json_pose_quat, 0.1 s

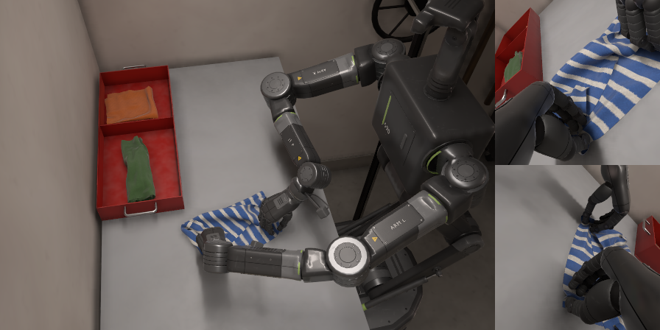R 413 69 16, 3 1 -100, 99 14 3, 9, tips 15 32 125, 21 58 126, 4 55 126, -13 58 122, -28 60 109. L 588 109 16, 0 -3 -100, -1 100 -3, 10, tips 15 -31 124, 21 -57 126, 4 -55 126, -13 -55 122, -28 -59 109. Base. Camera 647 752 1234, -13 -60 -79, -98 21 0
{"right": {"position": [0.413, 0.069, 0.016], "rotation": [0.010, 0.655, 0.756, 0.013], "gripper": 0.009, "thumb": [0.015, 0.032, 0.125], "index": [0.021, 0.058, 0.126], "middle": [0.004, 0.055, 0.126], "ring": [-0.013, 0.058, 0.122], "little": [-0.028, 0.060, 0.109]}, "left": {"position": [0.588, 0.109, 0.016], "rotation": [0.001, -0.007, 1.000, -0.017], "gripper": 0.010, "thumb": [0.015, -0.031, 0.124], "index": [0.021, -0.057, 0.126], "middle": [0.004, -0.055, 0.126], "ring": [-0.013, -0.055, 0.122], "little": [-0.028, -0.059, 0.109]}, "base": [0.000, 0.000, 0.000]}

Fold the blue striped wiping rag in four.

{"right": {"position": [0.415, 0.069, 0.014], "rotation": [0.011, 0.655, 0.755, 0.013], "gripper": 0.000, "thumb": [0.015, 0.038, 0.124], "index": [0.021, 0.051, 0.125], "middle": [0.004, 0.049, 0.125], "ring": [-0.013, 0.053, 0.122], "little": [-0.028, 0.055, 0.109]}, "left": {"position": [0.589, 0.109, 0.014], "rotation": [0.000, -0.007, 1.000, -0.017], "gripper": 0.001, "thumb": [0.015, -0.036, 0.124], "index": [0.021, -0.051, 0.126], "middle": [0.004, -0.049, 0.126], "ring": [-0.013, -0.049, 0.122], "little": [-0.027, -0.054, 0.109]}}
